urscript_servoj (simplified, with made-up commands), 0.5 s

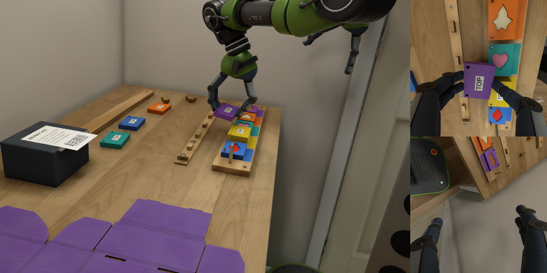R joints 2 -42 136 -1 -110 -2, 230 -225 207, 41 0 -91, 91 0 41, 126, tips 0 -75 146, 12 74 147, -12 74 147. L joints -18 -7 91 19 -111 36, 353 106 78, 13 3 -99, -96 -26 -13, 45, tips 0 30 145, 12 -31 147, -12 -31 146. Torso joints 816. Base. Camera -105 880 373, 52 -76 -39, -80 -59 9
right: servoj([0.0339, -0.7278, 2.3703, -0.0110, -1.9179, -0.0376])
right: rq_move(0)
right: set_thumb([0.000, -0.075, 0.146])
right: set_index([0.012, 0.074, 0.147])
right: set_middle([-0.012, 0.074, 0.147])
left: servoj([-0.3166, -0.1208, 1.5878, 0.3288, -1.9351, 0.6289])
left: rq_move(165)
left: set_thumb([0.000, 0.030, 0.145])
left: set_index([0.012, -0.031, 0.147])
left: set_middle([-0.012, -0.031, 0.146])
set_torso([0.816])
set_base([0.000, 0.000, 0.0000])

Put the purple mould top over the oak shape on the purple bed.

right: servoj([0.0349, -0.7283, 2.3704, -0.0105, -1.9172, -0.0388])
left: servoj([-0.5993, 0.2529, 1.1168, 0.5534, -1.7993, 1.0051])
left: rq_move(194)
left: set_thumb([0.000, 0.014, 0.140])
left: set_index([0.012, -0.018, 0.144])
left: set_middle([-0.012, -0.018, 0.144])
set_base([0.000, 0.000, -0.0001])
